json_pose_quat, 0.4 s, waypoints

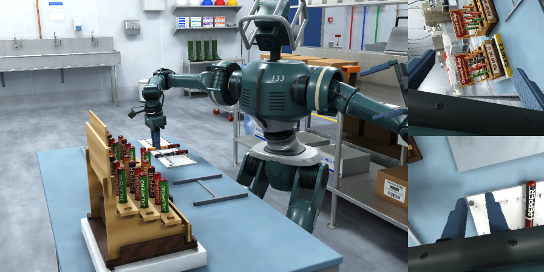R 306 -369 89, -3 3 -100, -50 -87 -1, 27. L 345 445 366, 28 -90 -34, 14 39 -91, 110. Base. Camera 1508 763 567, -77 -58 -26, -59 80 -2
{"right": {"position": [0.306, -0.369, 0.089], "rotation": [0.009, -0.966, 0.257, 0.019], "gripper": 0.027}, "left": {"position": [0.345, 0.445, 0.366], "rotation": [0.157, -0.018, 0.819, -0.552], "gripper": 0.110}, "base": [0.000, 0.000, 0.000]}

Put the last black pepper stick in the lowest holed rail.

{"right": {"position": [0.223, -0.440, 0.048], "rotation": [0.066, -0.933, 0.251, 0.250]}}
